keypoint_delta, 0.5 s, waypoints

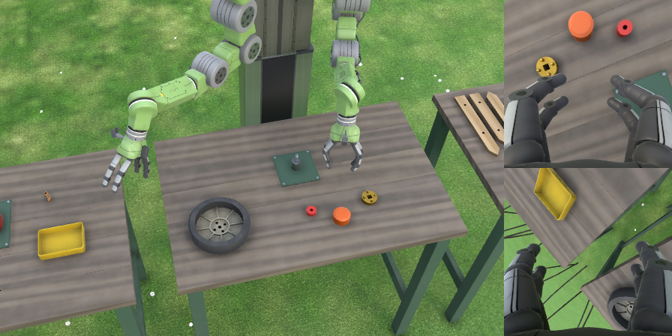R -391 1409 1109, -28 88 -37, 47 47 75, 126, tips 18 -74 147, 18 74 147, -18 74 147, -18 -74 147. L 292 1478 1225, -2 94 -35, -98 5 18, 60, tips 19 38 147, 18 -38 147, -18 -38 147, -18 38 147. Base. Camera 1593, 0 77 63, 100 0 0

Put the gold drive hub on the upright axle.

R500500499i500500500m500500500r500500500 L595550415505510526516516568t500500501i500500500m500500499r500500499 B500500500
